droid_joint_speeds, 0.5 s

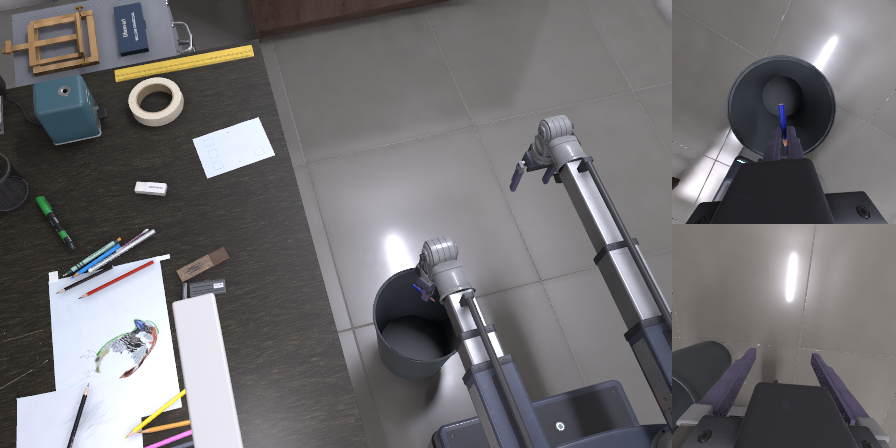R joints 0 149 194 0 -90 0, 793 -170 401, 0 0 -100, 0 -100 0, 80. L joints 2 47 67 0 -90 33, 563 187 401, 0 0 -100, 57 -82 0, 7. Torso joints 150. Camera 37 544 1928, 45 -11 -89, -25 -97 -1

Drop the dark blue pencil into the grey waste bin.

[0.00, 0.000, 0.000, 0.00, 0.00, 0.00, 0.00, 0.00, 0.000, 0.000, 0.00, 0.00, 0.00, 0.95, -0.041]
